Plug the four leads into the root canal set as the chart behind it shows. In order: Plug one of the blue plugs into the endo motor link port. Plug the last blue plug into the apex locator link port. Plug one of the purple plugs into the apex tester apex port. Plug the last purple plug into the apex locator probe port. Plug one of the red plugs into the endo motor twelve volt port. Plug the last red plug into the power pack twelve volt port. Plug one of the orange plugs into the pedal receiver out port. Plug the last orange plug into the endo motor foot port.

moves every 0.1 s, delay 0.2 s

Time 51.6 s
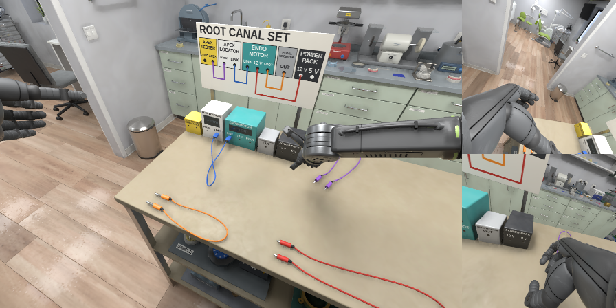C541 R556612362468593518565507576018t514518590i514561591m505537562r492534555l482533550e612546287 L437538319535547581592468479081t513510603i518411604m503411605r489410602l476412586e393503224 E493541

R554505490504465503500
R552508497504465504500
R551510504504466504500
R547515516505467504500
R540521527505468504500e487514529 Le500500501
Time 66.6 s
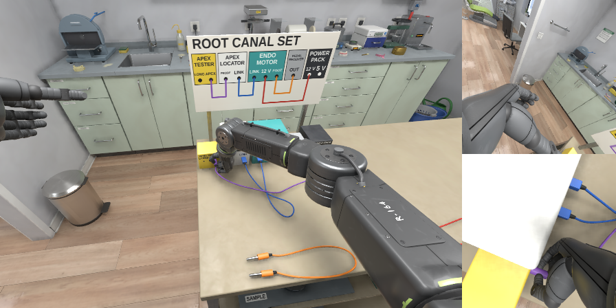C541 R485633385427563527565576500000t512530589i516547591m506538553r492536547l481535543e548573316 L437538319535547581592468479081t513510603i518411604m503411605r489410602l476412586e393503225 E493541

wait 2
R502499501
R502499498
R502499497
R502499496
R502498496
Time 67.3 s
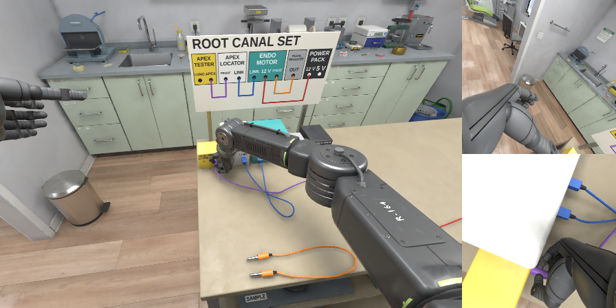C541 R485633384427562528565576501000t512529589i516546591m506538553r492536547l481535543e550573316 L437538319535547581592468479081t513510603i518411604m503411605r489410602l476412586e394503225 E493541

hold
Rt505522485i505479483
Rt503518489i504482488r500500499
Rt504520487i505480485
Rt504522484i505479482
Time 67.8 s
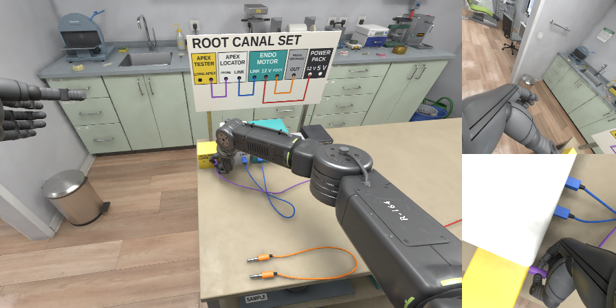C541 R485632383427562527565576501000t513529590i516547592m506538553r492536546l481535542e551572315 L437538318535547581592468479081t513510603i518411604m503411605r489410602l476412586e394503223 E493541

R502499498t502512493i502488492
Rt501500500i500499500r500500501
Rt500499500i499500500
Rt500499500i499501500
Rt500499499i500502499
Rt500498499i500502499
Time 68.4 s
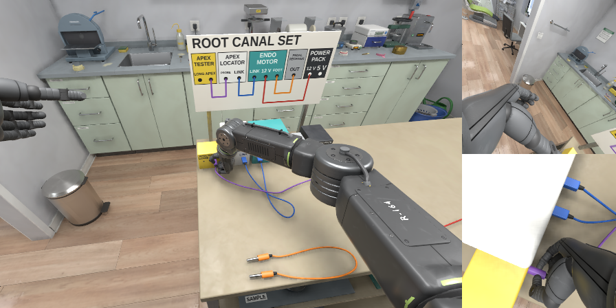C541 R485632383427562527565576501005t513526590i515549592m506538553r492536547l481535542e551572315 L437538318535547581592468479081t513510603i518411604m503411605r489410602l476412586e393503224 E493541

Rt501495500i500506499m500499504r500500501l501498502
Rt501496500m500499506r500500503l501498504
Rt501499501i499504500m500499507r500499503l500499503
Rt501502500m500500505r500497504l500500505
R506495496m500500504r500498505
R515487493
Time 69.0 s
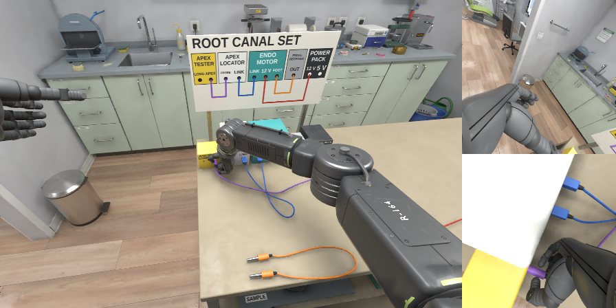C541 R485632383427562527565576501010t514523590i515555592m506536560r492535551l482533546e551572315 L437538318535547581592468479081t513510603i518411604m503411605r489410602l476412586e393503224 E493541

R528479486500495499500
R542472478501485497500r500500501l500500501e554481498
R551470471501475495500r500500501
R554471467502468493500
R552473467503464493500t499493501i499506500
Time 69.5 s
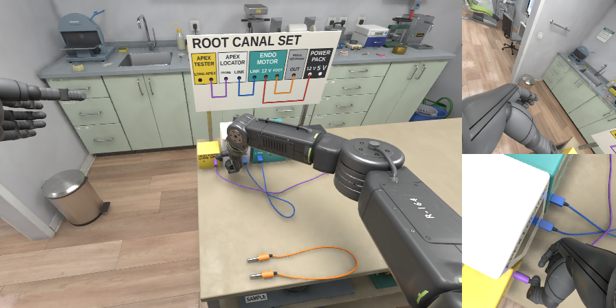C541 R497625377426564519567574510008t514525590i514555592m506536562r492534555l482533550e568567315 L437538318535547581592468479081t513510603i518411604m503411605r489410602l476412586e393503224 E493541

R549476468504462492500l501500500
R546477470505462493500
R544479471505462493500t500498500
R543480471506462494500
R541481472506462495500e537488477
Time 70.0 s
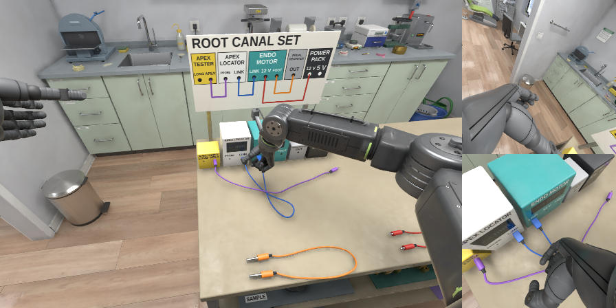C541 R517615364432572486559565547018t513518591i514561592m506536562r492534555l482533550e589561307 L437538319535547581592468479081t513510603i518411604m503411605r489410602l476412586e393503224 E493541

R541481472507462495500
R540482472507462496500
R540481472508462497500
R540481471508462498500
R542481470508462499500
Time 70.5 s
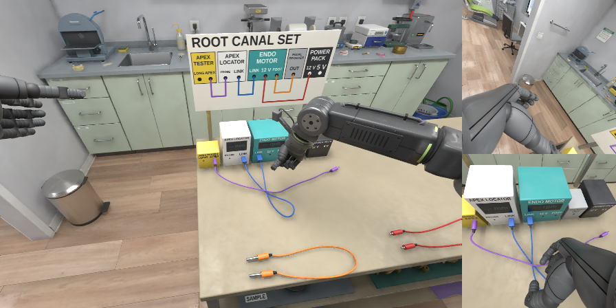C541 R536606351453579461525554580018t514518591i514561592m506536562r492534555l482533550e604557297 L437537319535547581592468479081t513510603i518411604m503411605r489410602l476412586e393503224 E493541

R543481469508461500500
R545480468508462501500
R547479466508462502500
R547479466508465502500
R546479467507469502500
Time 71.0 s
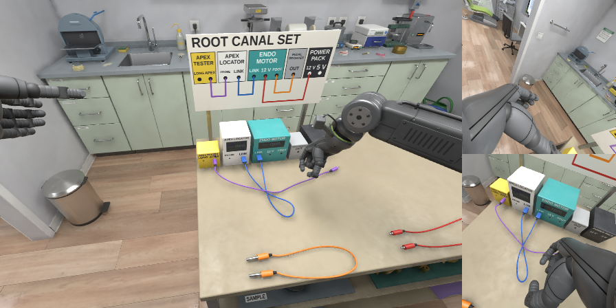C541 R555599338476585452480544588018t514518591i514561592m506536562r492534555l482533550e617556282 L437537319535547581592468479081t513510603i518411604m503411605r489410602l476412586e393503224 E493541

R541481470505475502500
R536484474503483502500
R526488480501490501500
R515493488
hold
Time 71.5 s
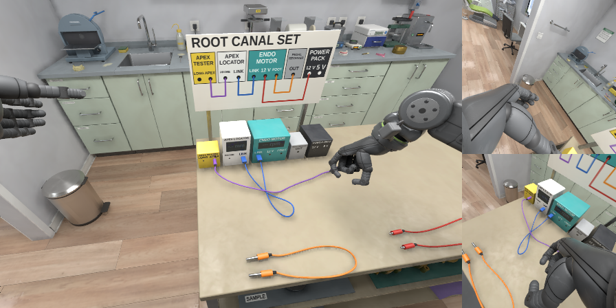C541 R570593328487587453455537581018t514518591i514561592m506536562r492534555l482533550e624556267 L436537319535547581592468479081t513510603i518411604m503411605r489410602l476412586e393503224 E493541

R502498498
hold
hold
hold
B500495500
B500487500
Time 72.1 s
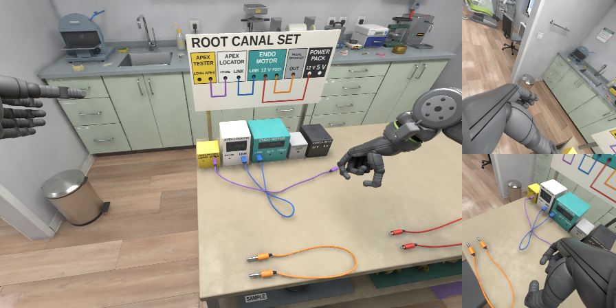C541 R571592327488587452454538581018t514518591i514561592m506536562r492534555l482533550e625556265 L437537319535547581592468479081t513510603i518411604m503411605r489410602l476412586e393503224 E493541

B500479501
B500470501
B499462500
B499455500
B500449501
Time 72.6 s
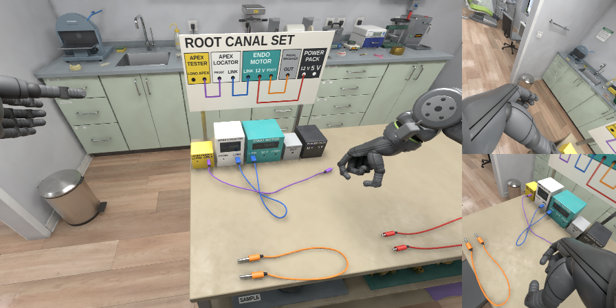C541 R572592327488587452454538581018t514518591i514561592m506536562r492534555l482533550e629556266 L437537319535547581592467479081t513510603i518411604m503411605r489410602l476412586e397502225 E493541

B500444501
B499441501
B499439501
B500438501
B500438501
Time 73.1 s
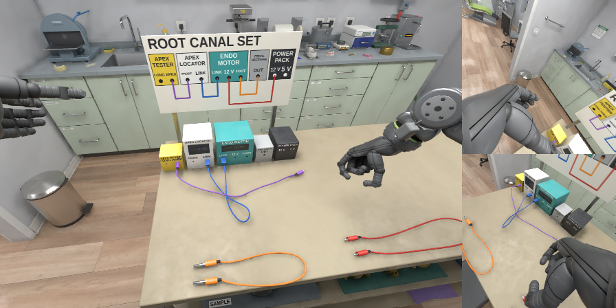C541 R571592327488587452454538580018t514518591i514561592m506536562r492534555l482533550e625556265 L437537319535547581592468479081t513510603i518411604m503411605r489410602l476412586e393503224 E493541

B500439501
B499443501
B499447501
B500453501
B500459501
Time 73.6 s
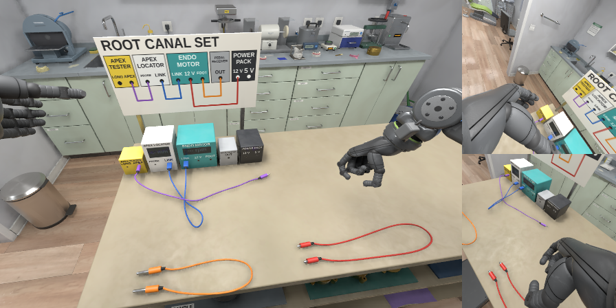C541 R571592327488587452454538580018t514518591i514561592m506536562r492534555l482533550e624556265 L436537319534547581592468479081t513510603i518411604m503411605r489410602l476412586e392503224 E493541

B500467500
B500475500
B500484500
B500492500
hold
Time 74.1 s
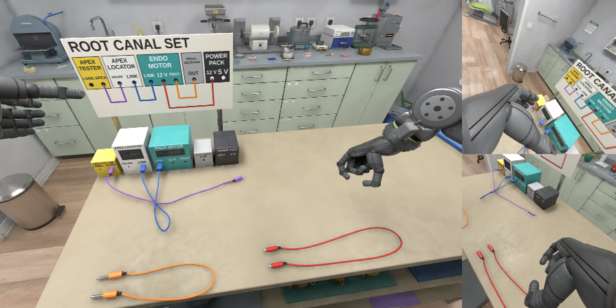C541 R570592327488587452454538580018t514518591i514561592m506536562r492534555l482533550e624556265 L436537319534547581592468480081t513510603i518411604m503411605r489410602l476412586e392503224 E493541

hold
hold
hold
hold
hold
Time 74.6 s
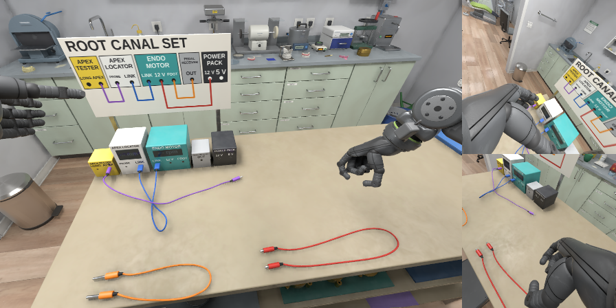C541 R571592327488587452454538581018t514518591i514561592m506536562r492534555l482533550e625556265 L437537319535547581592468479081t513510603i518411604m503411605r489410602l476412586e394503224 E493541

hold
hold
E505502
E524507
E547514
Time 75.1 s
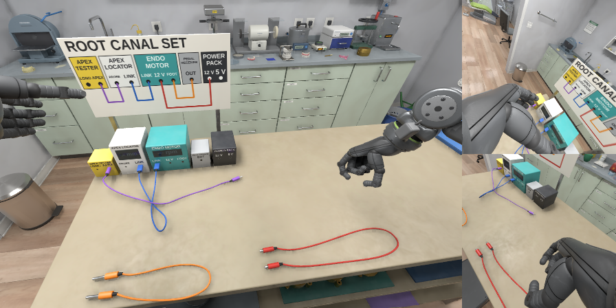C541 R571592327488587452455538581018t514518591i514561592m506536562r492534555l482533550e625556265 L437537319535547581592468479081t513510603i518411604m503411605r489410602l476412586e393503225 E493541

E561518
E553516
hold
hold
hold
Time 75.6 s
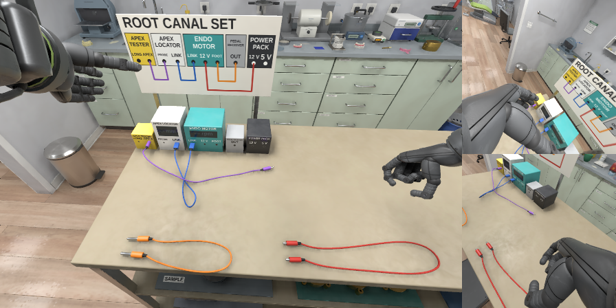C545 R592591308477587456474538589018t514518591i514561592m506536562r492534555l482533550e630554236 L460536332553547571585468458081t513510603i518411604m503411605r489410602l476412586e395501250 E506545

hold
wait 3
Lm500501500
Li498500500m500513500r500507501l500501501
Li497500500m500540488r500532497l501517506
Li496500500m501547471r501553476l505544499
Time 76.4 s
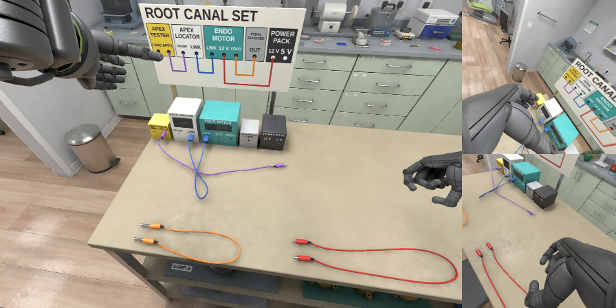C546 R594590306476587457477538590018t514518591i514561592m506536562r492534555l482533550e630554232 L463536333555547569584468456081t513510603i517411604m503418605r489414603l476413586e396501254 E508546

Li497500500m502536460r502547460l506553476
Lm502516469r501524458l504536460
Li499500500
Lm500501495r500500493l500499485
Lr501500498l500500496
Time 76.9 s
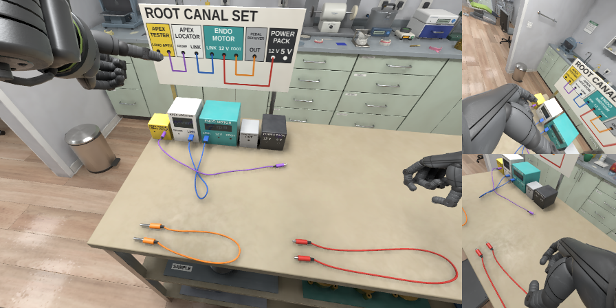C546 R594590306476587457477538590018t514518591i514561592m506536562r492534555l482533550e630554232 L463536333555547569584468456061t513510603i513411604m505463564r491466557l482468553e396501254 E508546

L499500499500500499500m500500499r501500498l501500498
L496500499499498495500r500500498
L492501500497496488500e492507496
L487502501494493478500l500500499e486513492
L482503502490489466500e480520489
L479504503487486454500e474529488
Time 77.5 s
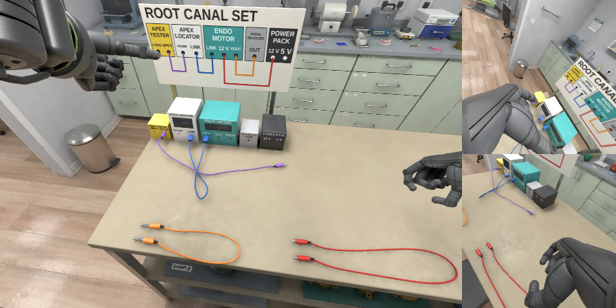C546 R594590306475587457477538590018t514518591i514561592m506536562r492534555l482533550e630554232 L460536334558541570579453462061t513511603i513411604m505463563r491467556l482467550e393503252 E508546

L478504504483483442500e470538488
L480504506480482431500e467548490
L484502509476481421500e467558495
L488499513471481412500e470566502
L493496518464482404500e474573510
